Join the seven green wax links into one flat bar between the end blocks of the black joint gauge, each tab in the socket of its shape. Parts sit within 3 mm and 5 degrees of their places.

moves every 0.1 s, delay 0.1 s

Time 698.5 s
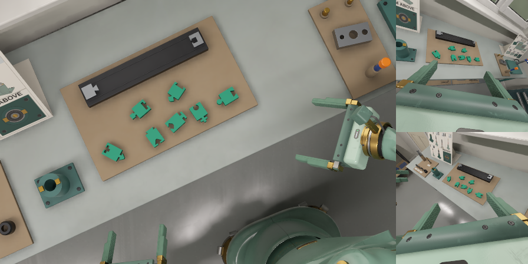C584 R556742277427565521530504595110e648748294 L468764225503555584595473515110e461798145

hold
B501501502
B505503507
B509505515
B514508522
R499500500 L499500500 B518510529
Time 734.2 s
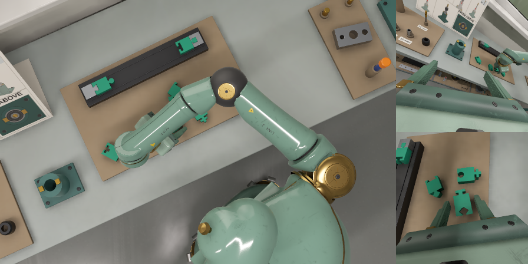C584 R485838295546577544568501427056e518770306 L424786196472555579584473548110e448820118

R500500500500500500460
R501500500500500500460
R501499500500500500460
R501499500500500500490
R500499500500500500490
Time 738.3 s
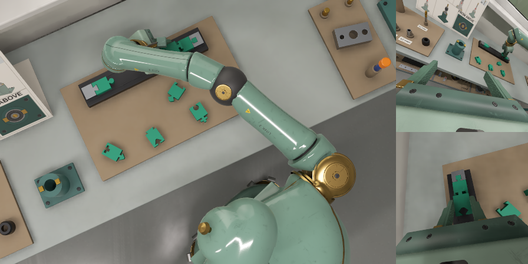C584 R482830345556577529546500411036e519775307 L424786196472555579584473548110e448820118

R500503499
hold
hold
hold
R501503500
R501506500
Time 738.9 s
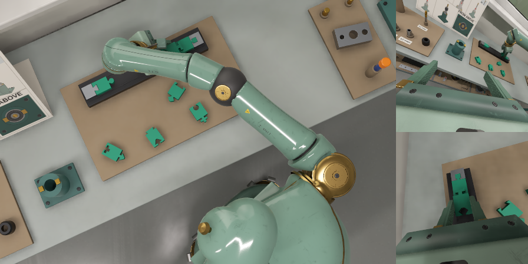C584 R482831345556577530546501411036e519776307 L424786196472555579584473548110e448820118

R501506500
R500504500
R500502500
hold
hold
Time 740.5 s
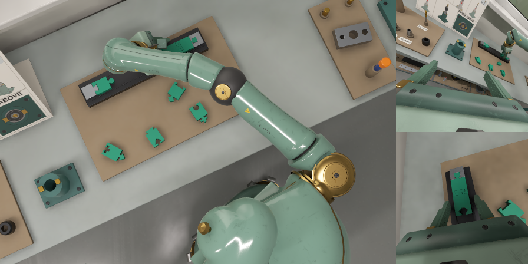C584 R482829345555578529546500411056e520773308 L424786196472555579584473548110e448820118

R501485483494492511500
R501491477492489512500
R502496473493487511500
R503501470497485505500
R505503471502484498500
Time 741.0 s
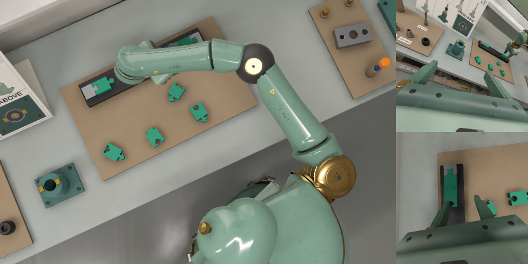C584 R483826333535589530564501423056e535765319 L424786196472555579584473548110e448820118

R505504475507486492500
R505504481510489490500
R504504485512491489500
R505504486513492489500
R504505487514492489500
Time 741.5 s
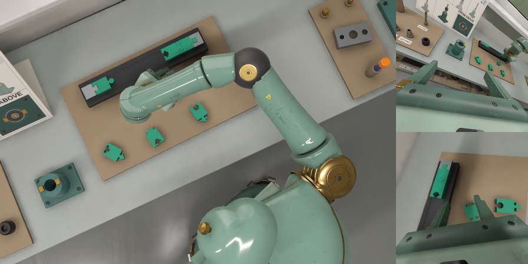C584 R485828323540576551578501438056e530762315 L424786196472555579584473548110e448820118

R503504489513493489500
R502503492510495492500
R502501495507497495500
hold
R501500499
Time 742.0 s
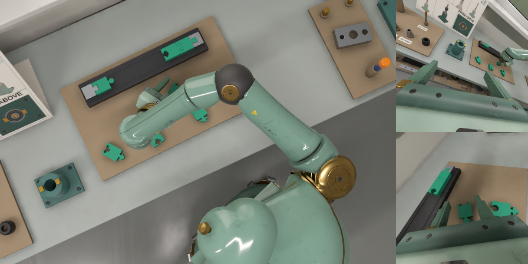C584 R486829319544559568584500446056e521761305 L424786196472555579584473548110e448820118

hold
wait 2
R500504500
R500509499
R500512499
R500512500
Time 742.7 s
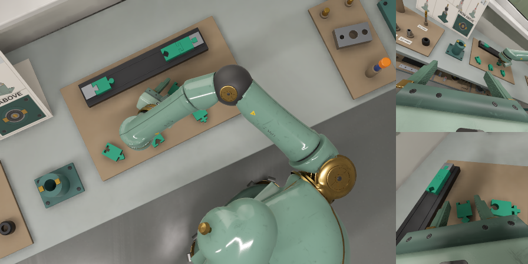C584 R486833319544559568584500445056e520763305 L424786196472555579584473548110e448820118

R500512500
R500511500
R500507500
R500504500
hold
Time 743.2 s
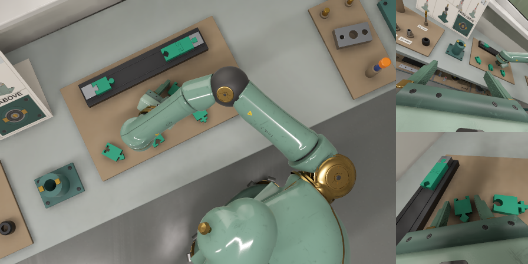C584 R486838319544559568584500445056e519767305 L424786196472555579584473548110e448820118

hold
R501500499500501499460
R501500499500501499460
R500500500500500500464
hold
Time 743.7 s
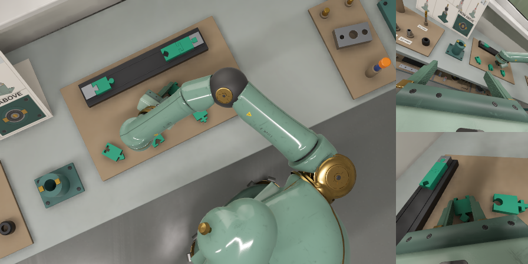C584 R486838319545559567583499445036e519767305 L424786196472555579584473548110e448820118

hold
hold
R500492500
R500484500500499500500
R499477501498494501500
R497475504496489501500
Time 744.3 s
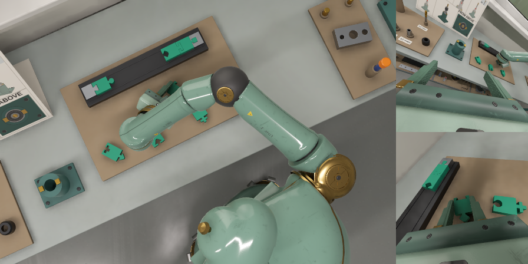C584 R486834319543559568585499447036e520763306 L424786196472555579584473548110e448820118

R495481505494486501500
R495490506493484502500
R494496506493483502500
R494497506493482502500
R495497505493482502500
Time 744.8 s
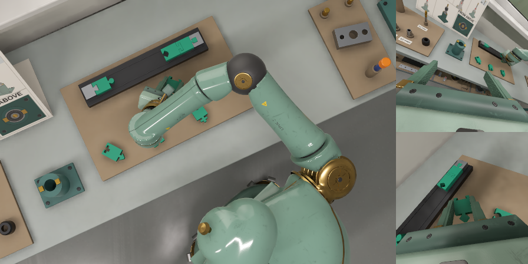C584 R483827322522568570596497473036e530757313 L424786196472555579584473548110e448820118

R495497505493482501500
R495498505494483501500
R494498505494482501500
R495498505495482501500
R495497505495482500500
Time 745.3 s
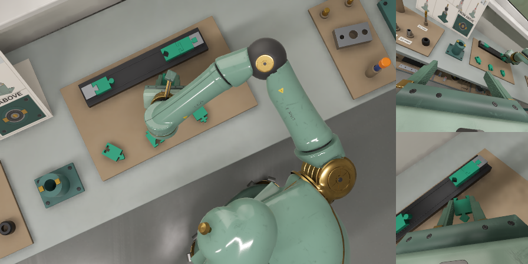C584 R480826324500576565600497503036e540757319 L424786196472555579584473548110e448820118

R495497505495482500500
R495498505496481500500
R496498505497481500500
R496498505497482500500
R496498505497482499500
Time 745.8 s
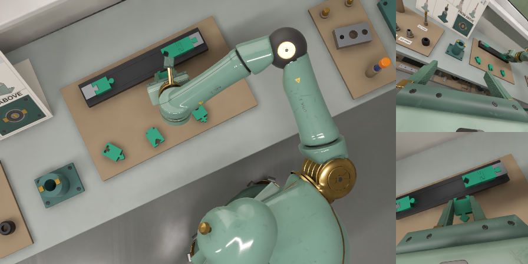C584 R477825327478581554592499539036e553760327 L424786196472555579584473548110e448820118

R496499505498481499500
R496499505499481500500
R496499505499481501500
R496498505500481501500
R497498505500481501500
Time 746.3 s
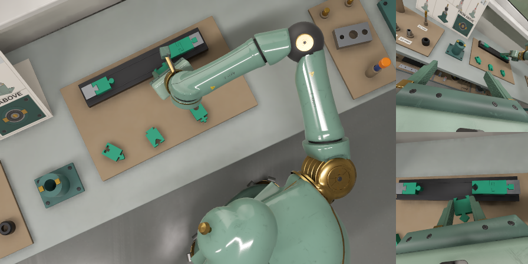C584 R474825330462583541573500569036e563764331 L424786196472555579584473548110e448820118

R497498505500481502500
R496498505500481503500
R496499505501481503500
R497499504501482504500
R497498504501482504500
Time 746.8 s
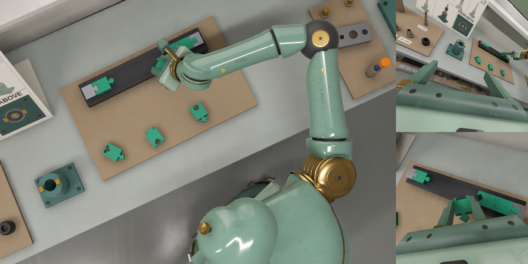C584 R472824333447581525544501590036e573769333 L424786196472555579584473548110e448820118

R496499504501482505500
R496499504502482505500
R497499504502482505500
R497499504501481505500
R498500504501481506500
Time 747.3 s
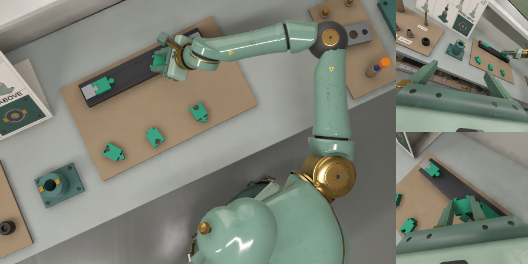C584 R470824335435575507512501599036e578774334 L424786196472555579584473548110e448820118

R498499504501482506500
R498499503500482506500
R497500503499482507500
R498500503499482507500
R498500502499482507500
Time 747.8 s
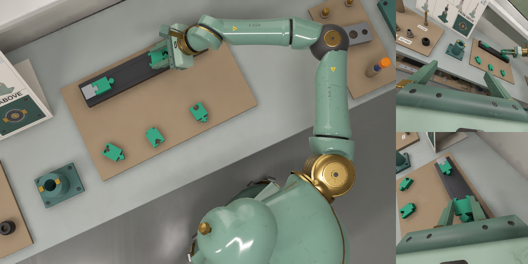C584 R468824337428568486482502598036e580781335 L424786196472555579584473548110e448820118

R498501502499483507500
R499504501499486506500
R500506501499489505500
R500506500499494503500
R500504499
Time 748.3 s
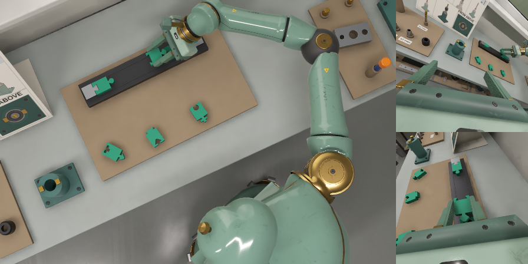C584 R468826338428559463455500589036e576790334 L424786196472555579584473548110e448820118

hold
R501500500
hold
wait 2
R502502500
R503504501
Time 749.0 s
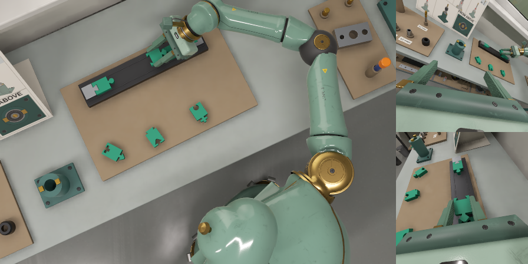C584 R468827338428558463454500589036e576790334 L424786196472555579584473548110e448820118

R503505501500499499500
R501505501
R500504500
R501504500
R501504500
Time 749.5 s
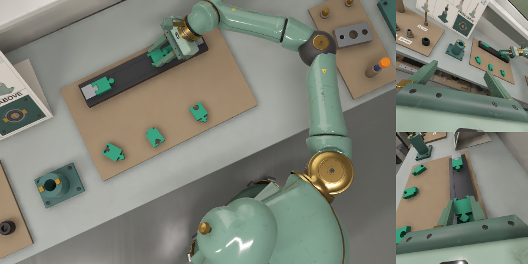C584 R468829338429559462453501588036e576791334 L424786196472555579584473548110e448820118

R500503500
R500501499
hold
hold
hold
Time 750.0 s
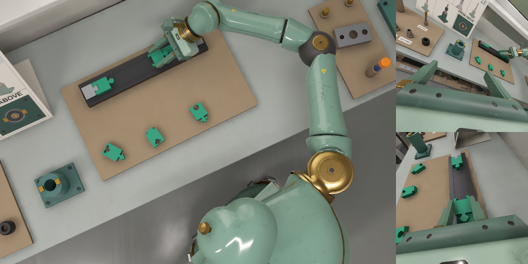C584 R468831338429559462453501588036e576792334 L424786196472555579584473548110e448820118

R500503500
R500506500500501500500
R500506499
R501504500
R501502500
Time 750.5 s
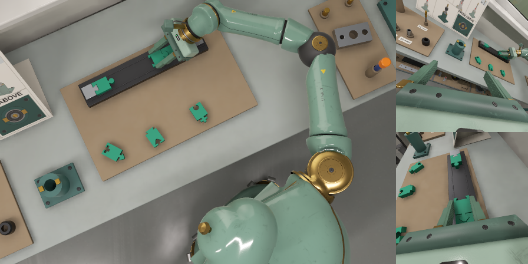C584 R468833338428559463454501589036e576793334 L424786196472555579584473548110e448820118

R501502500
hold
hold
R501502500501500500516
hold
hold
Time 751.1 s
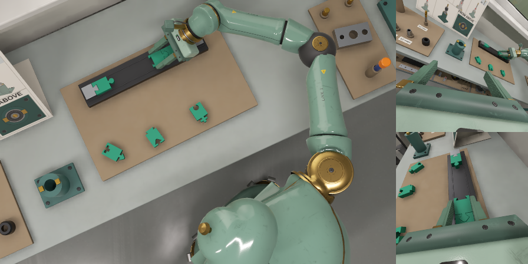C584 R469833338428558463454500589052e576793334 L424786196472555579584473548110e448820118

hold
hold
hold
R500489498500499500504
R500479496500497499500
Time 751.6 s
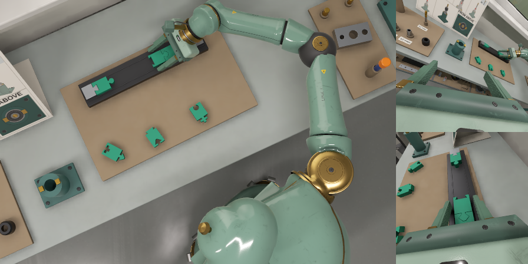C584 R468832338428559462454500589056e576793334 L424786196472555579584473548110e448820118

R500477488501491498500
R500482480502485498500
R501489476503482498500
R501495475503481497500
R501497476503481497500
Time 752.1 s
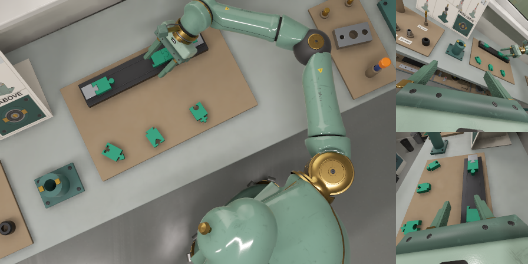C584 R469824328442563448433499574056e570787334 L424786196472555579584473548110e448820118

R501498476503481497500
R501499476503481497500
R501499477503481497500
R502499477503481498500
R502499477504481498500e479489494
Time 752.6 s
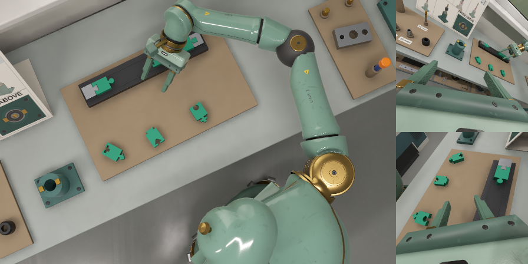C584 R469824316466569436411499546056e558784332 L424786196472555579584473548110e448820118

R502500478504481498500e478489493
R501501478504482498500e478491493
R501502479504482499500e478493492
R501501479504481499500
R502501479504481500500
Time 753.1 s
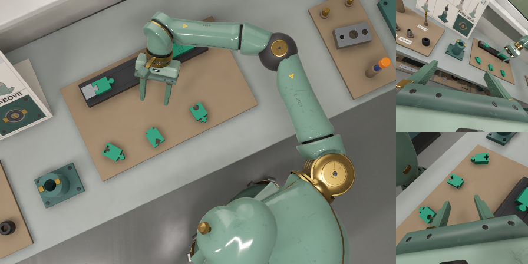C584 R470824305491574433401499513056e547779328 L424786196472555579584473548110e448820118

R502503479504481500500
R501503480504481500500
R501503480504481500500
R501503480504482500500
R501503480504482500500
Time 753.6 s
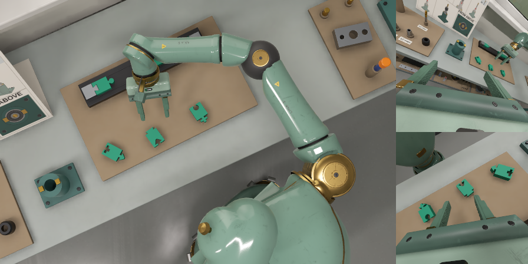C584 R471826294513579440402499478056e536776322 L424786196472555579584473548110e448820118

R501504480504481501500
R500505481504481501500
R500505481504481501500
R500505482504482501500
R501504486502487501500
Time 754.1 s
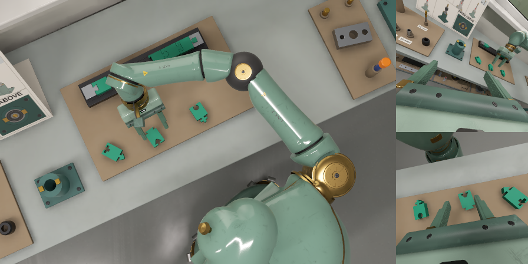C584 R471829284530583453416500446056e526773314 L424786196472555579584473548110e448820118

R501503492501492501500
R501501496501496501500
hold
R500499499500500500500
hold
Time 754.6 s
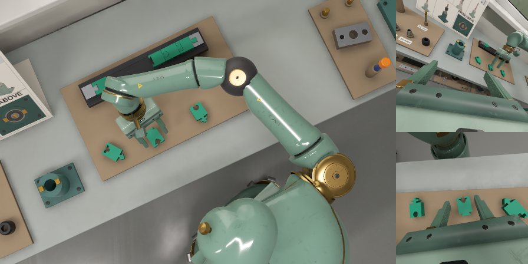C584 R471830282533584457420500440056e524773313 L424786196472555579584473548110e448820118

hold
hold
R500504500
R500509501
R500512501
R500511500
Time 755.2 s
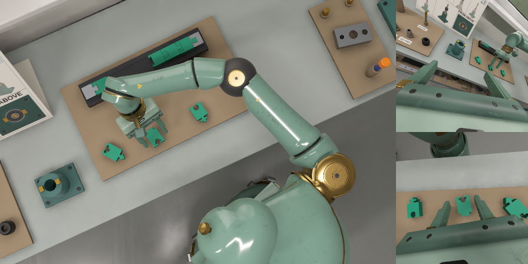C584 R471833282533584456420500440056e524775313 L424786196472555579584473548110e448820118

R500511500
R500511500
R500508500
R500504500
R500501500
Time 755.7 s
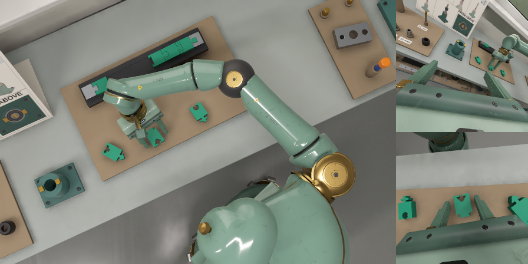C584 R470838282533584456420500440056e523778312 L424786196472555579584473548110e448820118

hold
R500500500500500500460
R500500500500500500460
R500500500500500500460
R501499499500500500490
